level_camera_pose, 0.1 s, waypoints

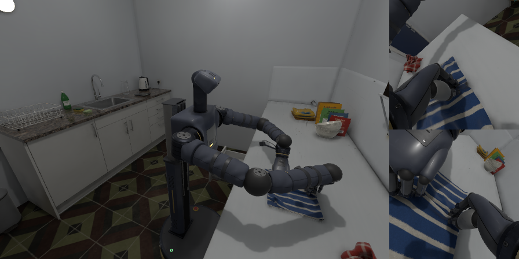R 539 623 650, 1 100 2, 38 -3 93, 0, tips 16 37 126, 23 52 126, 7 51 127, -12 47 121, -28 49 109. L 400 623 707, -1 100 -2, 38 3 93, 0, tips 15 -37 126, 22 -52 126, 3 -51 126, -13 -48 122, -28 -49 109. Base. Camera 1525, -1 41 91, 100 1 0
R635656413501600502538497593000t500500500i500500500m500500500r500500500l500500500 L600656427499600498538503593000t500500500i500500500m500500500r500500500l500500500 B500500500

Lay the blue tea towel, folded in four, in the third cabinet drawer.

R635652413501600503538497592000t504537482i496482492m498487493 L600652427500600497537503593000t505463482i497520490m501510495r500501499
